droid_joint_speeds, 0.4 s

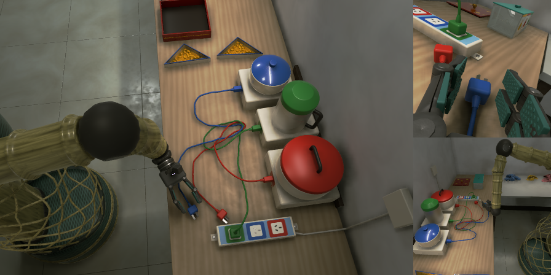R joints 109 10 17 107 -108 -89 -7, 688 -362 49, 24 -92 -31, -97 -25 -1, 52. Torso joints 696. Camera 661 -609 1092, 14 41 -90, 95 -32 1

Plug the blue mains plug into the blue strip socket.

[-0.04, 0.01, -0.01, -0.03, -0.02, 0.01, 0.01, 0.54, -0.001]
